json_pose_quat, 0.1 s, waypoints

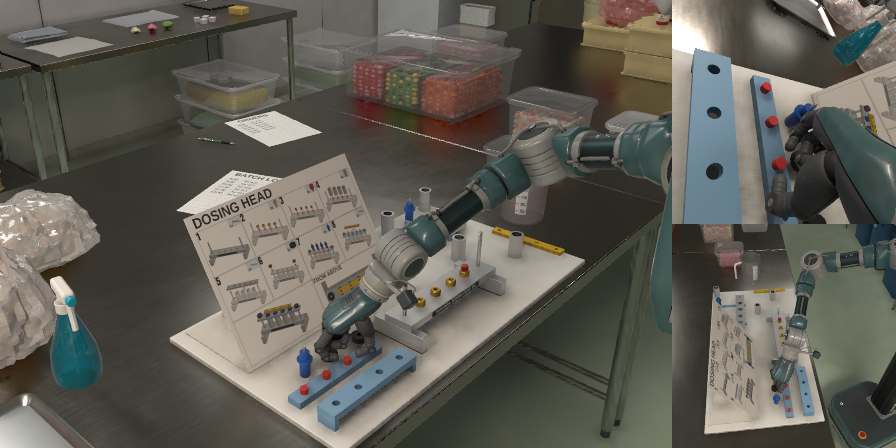R 581 -60 32, -1 -1 -100, 79 61 -1, 17, tips 17 23 106, 17 68 108, 6 44 74, -10 41 66, -21 39 59. Base. Camera 117 928 861, 39 -80 -45, -90 -43 -1
{"arm": {"position": [0.581, -0.060, 0.032], "rotation": [0.001, -0.440, -0.898, 0.005], "gripper": 0.017, "thumb": [0.017, 0.023, 0.106], "index": [0.017, 0.068, 0.108], "middle": [0.006, 0.044, 0.074], "ring": [-0.010, 0.041, 0.066], "little": [-0.021, 0.039, 0.059]}, "base": [0.000, 0.000, 0.000]}

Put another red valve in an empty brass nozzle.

{"arm": {"position": [0.581, -0.060, 0.025], "rotation": [0.004, -0.440, -0.898, 0.005], "gripper": 0.009, "thumb": [0.017, 0.029, 0.107], "index": [0.018, 0.060, 0.108]}}
